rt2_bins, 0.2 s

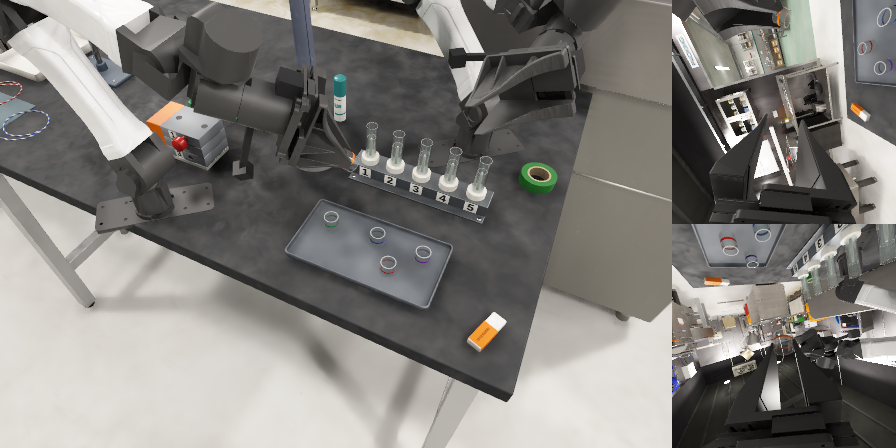R 227 -7 189, 18 91 -38, -98 21 3, 24. L 240 173 229, 64 -75 -17, 23 39 -89, 42. Camera 682 -129 603, -63 16 -76, 25 97 -1

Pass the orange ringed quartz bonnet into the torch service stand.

0 123 129 154 158 111 143 185 122 104 142 100 126 96 112
